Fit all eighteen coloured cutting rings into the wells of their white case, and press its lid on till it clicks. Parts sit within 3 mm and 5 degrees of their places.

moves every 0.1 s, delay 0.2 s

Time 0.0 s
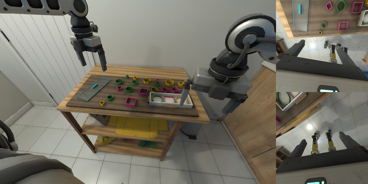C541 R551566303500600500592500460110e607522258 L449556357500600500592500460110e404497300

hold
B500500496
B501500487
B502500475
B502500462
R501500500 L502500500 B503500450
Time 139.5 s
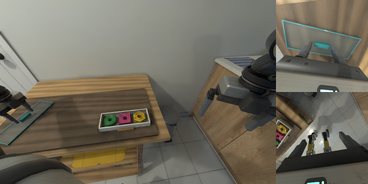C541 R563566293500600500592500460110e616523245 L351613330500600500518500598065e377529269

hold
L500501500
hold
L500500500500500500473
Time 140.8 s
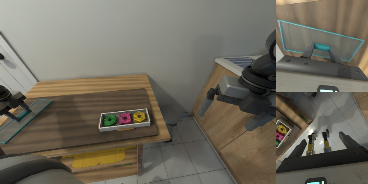C541 R563566293500600500592500460110e616523245 L351610330500600500518500598049e377529268

L545487499500512500500
L553494499500514499500
L555499499500515499500e499500492
L555500500500515499500
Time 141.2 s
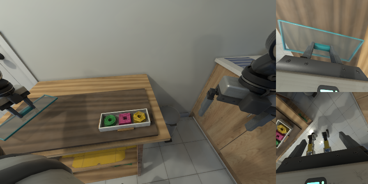C541 R563566293500600500592500460110e616523245 L364603329499600500530500595049e376525262

L555500500500515500500
L555500499499515500500
L556500499500515499500
L556500499500515499500
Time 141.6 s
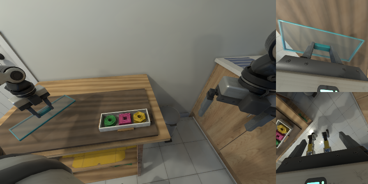C541 R563566293500600500592500460110e616524245 L388603329499600500551500586049e376525261

L555499499500515500500
L555499499500515500500
L555500499500515499500
L555500499500515499500
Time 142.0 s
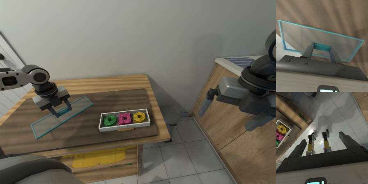C541 R563566293500600500592500460110e616524245 L411603328500600500568500573049e377526267

L555500499500515500500
L555500499500515500500
L555499499500515500500
L555499499500515500500
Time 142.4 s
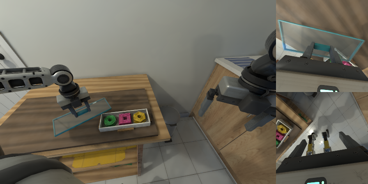C541 R563566293500600500592500460110e616524245 L435603328500600500583500556049e381530280

L555499499500515499500
L555500499500515499500e533512541
L554500500500515500500e537510540
L553499500500515500500e541510537
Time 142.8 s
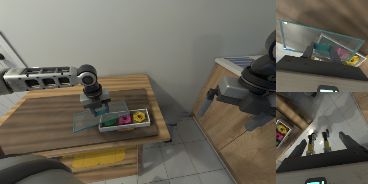C541 R563566293500600500592500460110e616524245 L458603327500600500593500536049e390537297

L547499499500513500500e538508530
L536499499500509499500
L522501499500505499500
L510504499
